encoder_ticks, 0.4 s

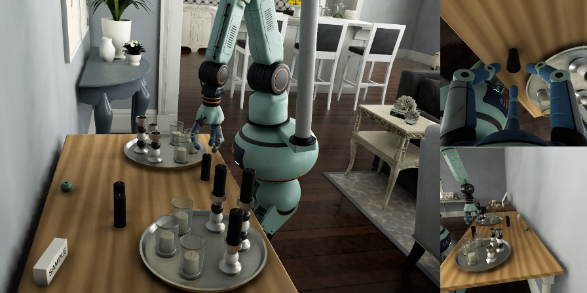R joints -30 8 147 -13 19 103, 212 133 130, -1 -1 -100, 49 -87 0, 50, tips 0 -33 147, 28 16 147, -28 16 147. Torso joints 280. Base. Camera 488 1328 650, -24 -89 -39, -97 22 9
1703,2139,3726,1904,2265,3216,50,0,-33,147,28,16,147,-28,16,147,280,0,0,2048

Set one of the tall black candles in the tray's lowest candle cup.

1703,2164,3726,1886,2240,3235,50,0,-34,147,28,17,147,-28,17,147,280,0,0,2048
